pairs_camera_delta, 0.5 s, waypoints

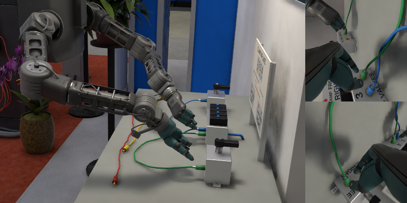R 120 179 1324, 71 65 -25, 15 21 97, 10, tips 15 29 124, 15 64 126, 7 43 70, -10 41 65. L 159 89 1574, 77 61 17, 8 -36 93, 9, tips 15 -29 124, 16 -63 125, 6 -44 66, -10 -41 59. Base. Camera 1518, 3 -94 -33

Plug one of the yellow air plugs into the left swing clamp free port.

R: position x=-80 y=-47 z=+62 rotation rx=+7.6 ry=+32.9 rz=+0.4 grip=+1 thumb thumb_x=+0 thumb_y=+0 thumb_z=+0 index index_x=+0 index_y=+0 index_z=+0 middle middle_x=+0 middle_y=+0 middle_z=+4 ring ring_x=+0 ring_y=-1 ring_z=+1 | L: position x=-43 y=-84 z=+176 rotation rx=-0.9 ry=-24.7 rz=-9.1 grip=+1 thumb thumb_x=+0 thumb_y=+0 thumb_z=+0 index index_x=+1 index_y=+0 index_z=+0 middle middle_x=+0 middle_y=+0 middle_z=+8 ring ring_x=+0 ring_y=+1 ring_z=+6 | base forward=+0 left=+0 turn_left=+0.0
